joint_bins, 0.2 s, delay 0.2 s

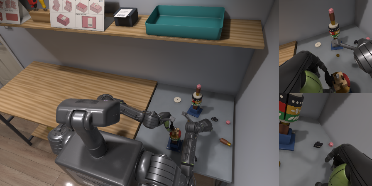R joints 11 16 0 99 -12 -70 51, 532 -359 832, 24 0 -97, 70 -70 17, 35, tips 15 12 124, 15 82 125, 6 44 74, -10 40 66, -21 39 60. L joints 73 -2 -89 104 32 -90 115, 398 -178 976, 3 -37 -93, -100 -9 0, 28, tips 15 -15 124, 15 -74 126, 6 -43 73, -10 -40 65, -21 -39 58. Torso joints 463. Base. Camera -191 -303 1889, 62 31 -72, 34 -93 -11

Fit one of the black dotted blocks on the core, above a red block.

128 128 128 128 128 128 128 94 128 128 128 128 128 128 128 128 128 128 128 128 128 128 128 125 129 127 128 125 131 129 68 128 128 128 128 128 128 128 128 128 128 128 128 128 128 128 128 128 128 128
